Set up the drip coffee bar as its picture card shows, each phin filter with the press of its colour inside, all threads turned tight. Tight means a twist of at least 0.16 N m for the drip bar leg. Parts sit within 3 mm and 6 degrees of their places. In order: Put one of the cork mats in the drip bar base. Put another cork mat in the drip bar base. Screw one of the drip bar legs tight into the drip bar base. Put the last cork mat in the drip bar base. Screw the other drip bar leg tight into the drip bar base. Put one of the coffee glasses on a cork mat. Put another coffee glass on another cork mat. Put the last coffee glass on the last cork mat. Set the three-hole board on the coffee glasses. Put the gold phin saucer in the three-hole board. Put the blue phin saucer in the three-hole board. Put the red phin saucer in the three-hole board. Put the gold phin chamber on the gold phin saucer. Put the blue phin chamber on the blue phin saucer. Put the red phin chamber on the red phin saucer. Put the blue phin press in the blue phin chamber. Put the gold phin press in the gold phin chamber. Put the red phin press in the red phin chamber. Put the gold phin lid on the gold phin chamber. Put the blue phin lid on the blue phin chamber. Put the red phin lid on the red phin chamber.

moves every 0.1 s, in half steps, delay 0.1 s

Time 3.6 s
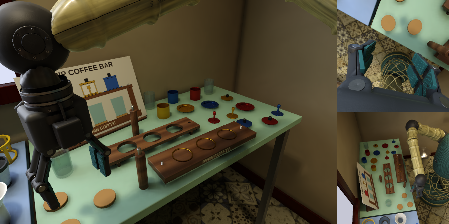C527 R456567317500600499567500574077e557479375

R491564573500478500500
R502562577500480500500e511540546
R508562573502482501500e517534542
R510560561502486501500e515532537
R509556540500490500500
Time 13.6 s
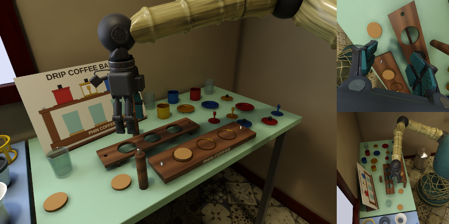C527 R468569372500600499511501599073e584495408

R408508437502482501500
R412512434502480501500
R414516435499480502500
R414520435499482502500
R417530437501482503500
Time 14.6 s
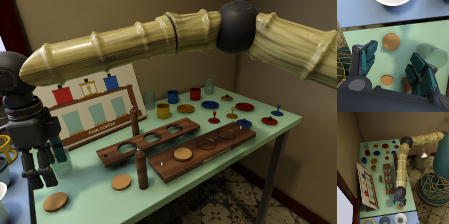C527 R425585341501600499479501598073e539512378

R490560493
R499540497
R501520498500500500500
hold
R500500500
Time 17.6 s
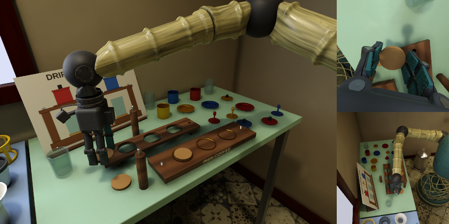C527 R451587362499600500500500600054e563506400

R585476562499526497500e584466542
R588480561499528497500
R590484558501528498500
R594488553501526498500
R597490548499526497500
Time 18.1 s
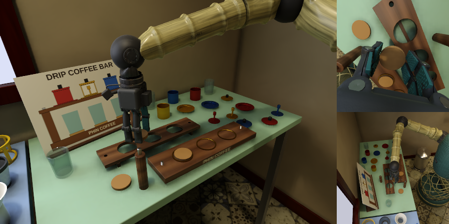C527 R476581380499600500526500597054e587497411

R600494542499528497500
R601500539501528498500
R601504534501526498500e599482520
R603504531498524499500e599486516
R606506525498524499500
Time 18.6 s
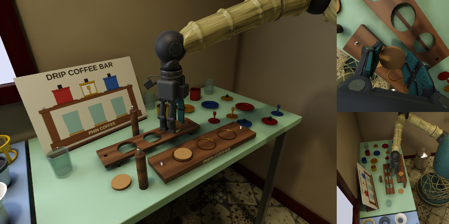C527 R503580390499600500549500587054e613493419

R607510524501524498500
R605512523501522498500
R604512524499520497500
R605510523499520497500
R603512522501518498500
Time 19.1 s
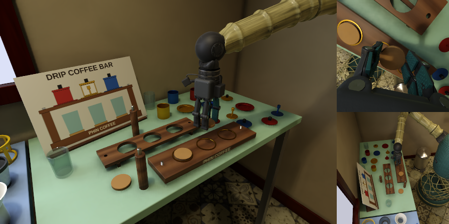C527 R532583397499600500566501576054e642492422

R585522517501514498500
R563534513499510497500
R532534507
R512528504
R500516500
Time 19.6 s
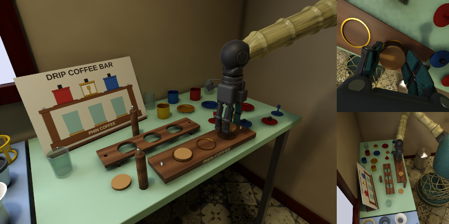C527 R548590400500600499572501569054e661497422

hold
hold
hold
R500512500496500498500
R499524502494500495500
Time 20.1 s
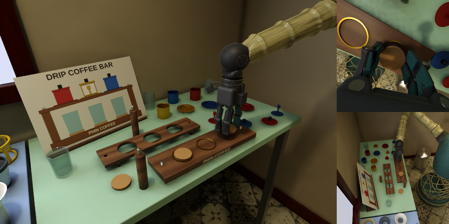C527 R548592400500600499572500569054e660497422

R498528504
R499520502498500499511
R501510498
hold
hold
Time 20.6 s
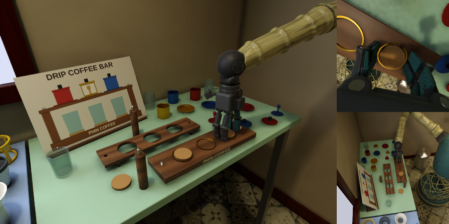C527 R549597401502600496572501569065e658500424

hold
hold
R495478497
R488454492500500500497
R464442473500498500500
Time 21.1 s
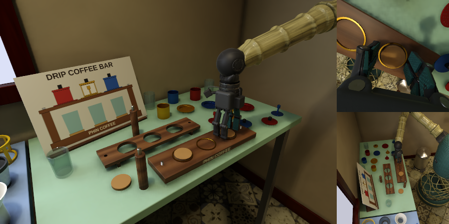C527 R548594401502600496572501569065e658500424

R440446455500496500493
R421454443500496500500
R416460439502496501496
R415464438502494501500
R413464437502494501496
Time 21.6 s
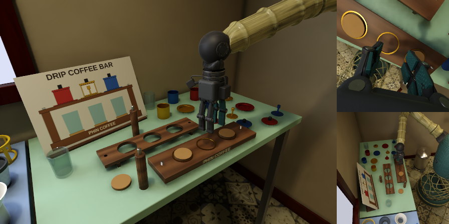C527 R530581387502600497570500571053e642490420

R415466438501494503500
R415464438501494503496
R415464438501494503500
R415464438501494503500
R415464438499494502500
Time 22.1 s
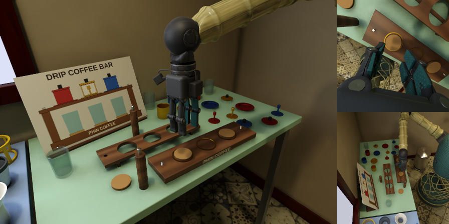C527 R506571371501600499566500575045e616483414

R416464439499494502500
R416466441501494503500e417482455
R418468440
R432482449501498503500
R448498461501498503500
